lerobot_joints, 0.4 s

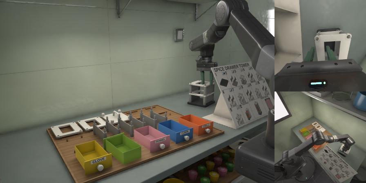R joints 27 65 39 -3 78 52, 648 -390 141, -5 -2 -100, 98 19 -6, 40. Torso joints 515. Base. Camera -141 702 410, 79 -57 -24, -59 -80 -3
{"j1.pos": 27.4, "j2.pos": 65.3, "j3.pos": 39.2, "j4.pos": -2.8, "j5.pos": 77.5, "j6.pos": 52.3, "grip.pos": 37, "t1.pos": 515.4, "forward.pos": 0.0, "left.pos": 0.0, "turn_left.pos": 0.0}

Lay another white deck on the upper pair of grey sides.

{"j1.pos": 26.4, "j2.pos": 68.5, "j3.pos": 30.4, "j4.pos": -0.1, "j5.pos": 81.3, "j6.pos": 52.6, "grip.pos": 65, "t1.pos": 515.4, "forward.pos": 0.0, "left.pos": 0.1, "turn_left.pos": 0.0}
